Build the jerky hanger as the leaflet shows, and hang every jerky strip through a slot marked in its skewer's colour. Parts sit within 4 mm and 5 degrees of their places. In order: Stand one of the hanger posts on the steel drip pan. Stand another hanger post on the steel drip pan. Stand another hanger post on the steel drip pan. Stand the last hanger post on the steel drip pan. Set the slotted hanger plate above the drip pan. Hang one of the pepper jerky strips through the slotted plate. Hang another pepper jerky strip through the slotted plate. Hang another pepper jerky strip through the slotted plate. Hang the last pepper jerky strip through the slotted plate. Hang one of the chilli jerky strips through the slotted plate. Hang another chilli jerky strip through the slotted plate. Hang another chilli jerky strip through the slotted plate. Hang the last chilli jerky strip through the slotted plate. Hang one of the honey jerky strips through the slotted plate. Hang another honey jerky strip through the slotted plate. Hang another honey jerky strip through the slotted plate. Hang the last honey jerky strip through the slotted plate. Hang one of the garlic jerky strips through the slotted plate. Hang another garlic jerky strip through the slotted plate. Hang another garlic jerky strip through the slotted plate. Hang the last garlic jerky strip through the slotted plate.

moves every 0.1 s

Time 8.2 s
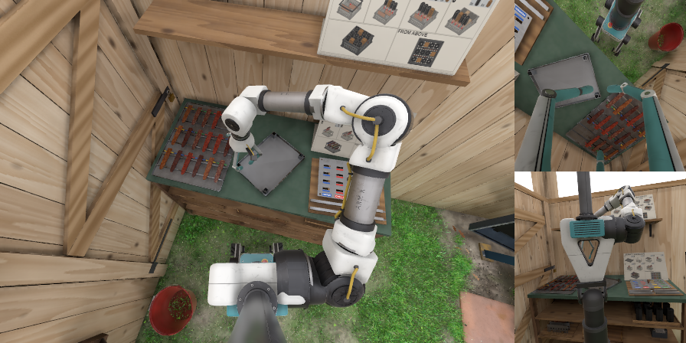C566 R488699349500600499400500498109t500478700i519511700m381569677e564592317

hold
hold
R506501497500493500500
R513504495500486500500
R523509491500476500500
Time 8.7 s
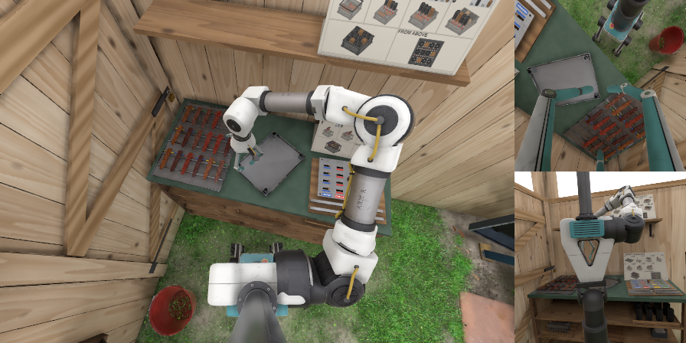C566 R490700348500600499400500492109t500478700i519511700m381569677e567593317

R531512489500469500500
R538515487500462500500
R542516486500458499500
R545517485500455499500
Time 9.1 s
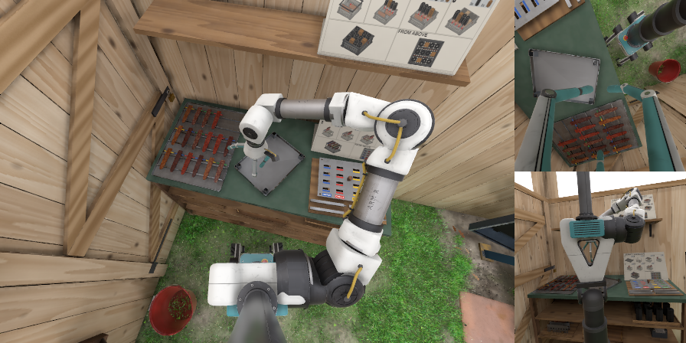C566 R502705344500600499411499454109t500478700i519511700m381569677e580598317

R546518484500454499500
R546518484500453500500e550523489
R546518484500453500500e550526487
R546518484500453499500e553536487
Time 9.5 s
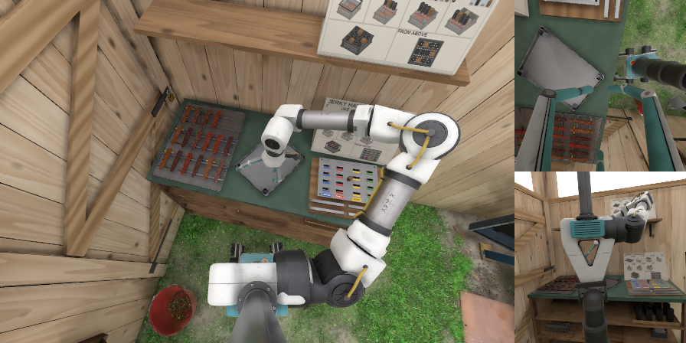C566 R517711340499600500448499414109t500478700i519511700m381569677e596605314

R545518485501453499500e554540484
R545518485501453499500e551537479
R546518485501453499500e547532474
R546518484500454499500
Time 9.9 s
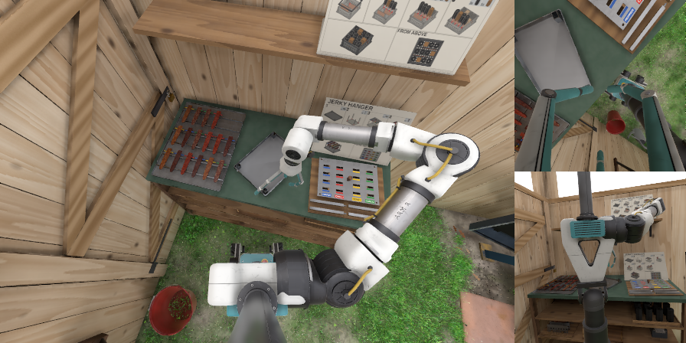C566 R533717335500600500500500400109t500478700i519511700m381569677e613617308

R545518484500454499500e547540467
R545518485500453499500
R546518485500453499500
R546517485500453499500
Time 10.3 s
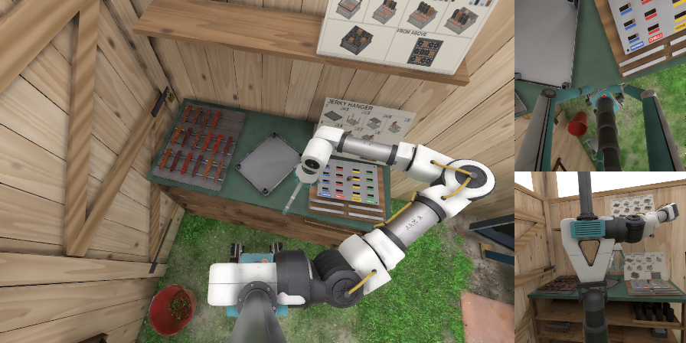C566 R548724330500600500552501415109t500478700i519511700m381569677e628630297

R546517484500453499500e537539450
R545518484500453499500
R546518485500453499500
R546518485500453499500
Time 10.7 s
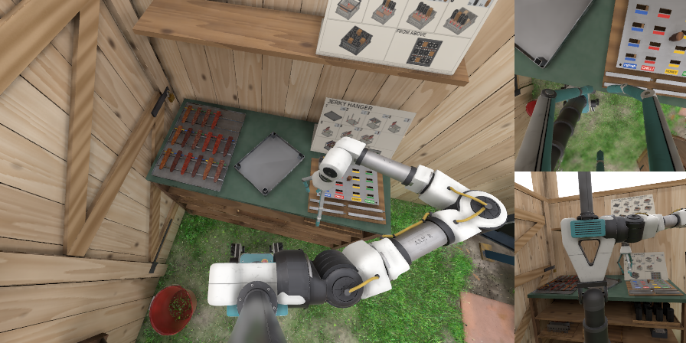C566 R564730326499600500589501454109t500478700i519511700m381569677e639642281

R546517485500453499500
R546518484500453499500
R545518485500453499500
R545518485500453499500
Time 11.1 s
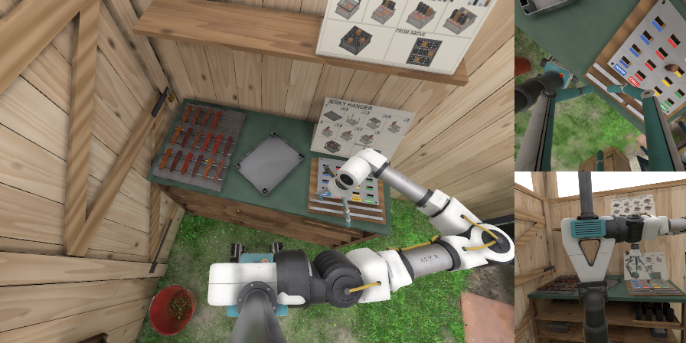C566 R578736322499600500600501500109t500478700i519511700m381569677e645652262

R546517485500453499500
R546518485500453499500
R545520485500455499500
R537527487500462499500
